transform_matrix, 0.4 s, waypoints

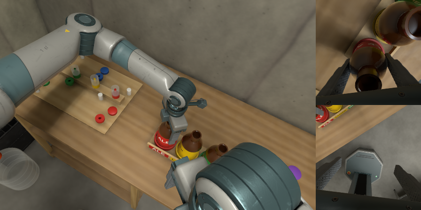R 443 -4 389, 0 0 -100, 0 -100 0, 128. L 582 298 95, 0 0 -100, -10 -99 0, 79. Base. Camera 334 -5 848, 28 48 -83, 92 -37 10
right matrix: 1.000 0.000 -0.003 0.443 0.000 -1.000 -0.002 -0.004 -0.003 0.002 -1.000 0.389; gripper: 0.128
left matrix: 0.995 -0.103 -0.001 0.582 -0.103 -0.995 0.001 0.298 -0.001 -0.001 -1.000 0.095; gripper: 0.079
base: 0.000 0.000 0.000

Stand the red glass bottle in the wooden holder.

right matrix: 1.000 0.000 -0.003 0.442 0.000 -1.000 -0.002 -0.004 -0.003 0.002 -1.000 0.389
left matrix: 0.995 -0.104 -0.002 0.581 -0.104 -0.995 -0.001 0.297 -0.002 0.001 -1.000 0.095; gripper: 0.106
